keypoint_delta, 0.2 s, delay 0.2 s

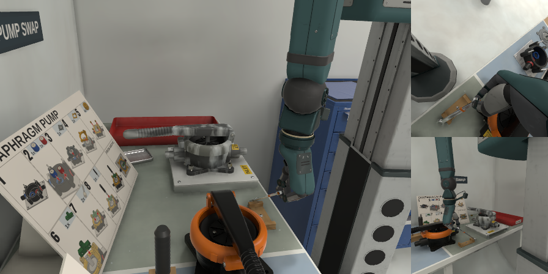R 187 359 555, -21 80 56, 28 60 -75, 0, tips 14 41 123, 16 55 125, 6 46 63. Base. Camera 478, 2 39 92, 100 -4 0

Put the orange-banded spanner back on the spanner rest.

R504551477499497505502503497t501489501i499509500m500499503 B500500500
